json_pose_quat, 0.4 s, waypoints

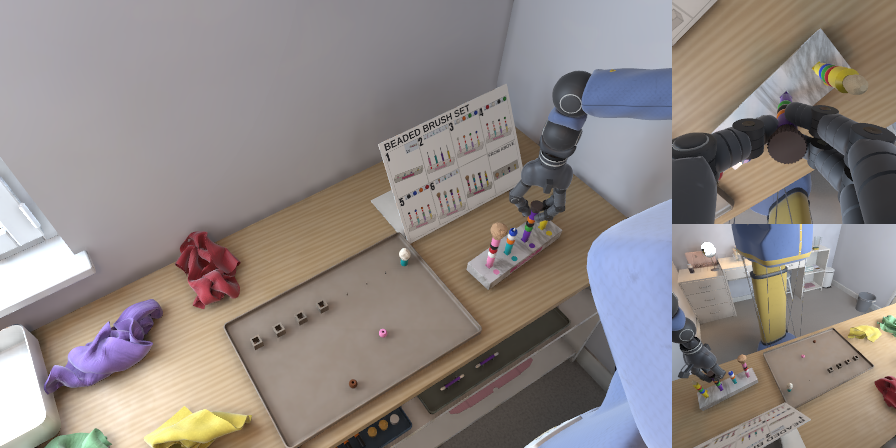R 537 -673 157, 1 0 -100, -76 -64 -1, 4, tips 0 -16 175, 15 10 176, -15 13 177. Base. Camera 133 215 1258, 50 -36 -79, -64 -77 -6
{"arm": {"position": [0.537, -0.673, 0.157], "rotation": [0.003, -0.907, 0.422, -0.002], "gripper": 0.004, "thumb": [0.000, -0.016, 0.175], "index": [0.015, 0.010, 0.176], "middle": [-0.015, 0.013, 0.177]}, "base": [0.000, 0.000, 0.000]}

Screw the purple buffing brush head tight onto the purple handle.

{"arm": {"position": [0.537, -0.675, 0.158], "rotation": [0.006, -0.680, 0.733, 0.000], "gripper": 0.000, "thumb": [0.000, 0.010, 0.162], "index": [0.015, -0.007, 0.168], "middle": [-0.015, -0.007, 0.168]}}
